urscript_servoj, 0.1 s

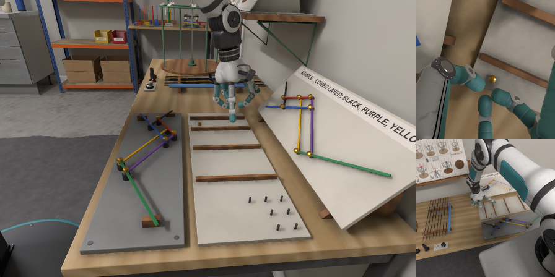R joints -7 70 70 -12 30 -118, 740 63 29, 19 -8 -98, -69 70 -19, 14, tips 0 -15 133, 113 -36 129, 9 13 132, -9 12 132, -112 -37 129. Torso joints 734. Camera 425 -589 320, 29 82 -49, 95 -31 4
servoj([-0.1295, 1.2138, 1.2255, -0.2089, 0.5275, -2.0559])
rq_move(232)
set_thumb([0.000, -0.015, 0.133])
set_index([0.113, -0.036, 0.129])
set_middle([0.009, 0.013, 0.132])
set_ring([-0.009, 0.012, 0.132])
set_little([-0.112, -0.037, 0.129])
set_torso([0.734])

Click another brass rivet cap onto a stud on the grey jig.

servoj([-0.1252, 1.2334, 1.2046, -0.1891, 0.5440, -2.0779])
rq_move(231)
set_thumb([0.000, -0.016, 0.133])
set_index([0.112, -0.037, 0.130])
set_middle([0.009, 0.012, 0.133])
set_ring([-0.009, 0.011, 0.132])
set_little([-0.113, -0.037, 0.129])
